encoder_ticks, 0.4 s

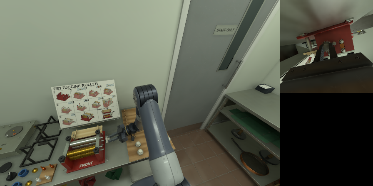R joints -4 59 100 86 70 21, 444 238 72, -1 94 -34, -100 -1 -1, 20. Torso joints 568. Base. Camera 26 132 749, 78 -20 -59, -25 -97 0
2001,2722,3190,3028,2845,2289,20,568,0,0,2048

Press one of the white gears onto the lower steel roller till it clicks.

1990,2721,3191,3041,2840,2290,10,568,0,0,2048
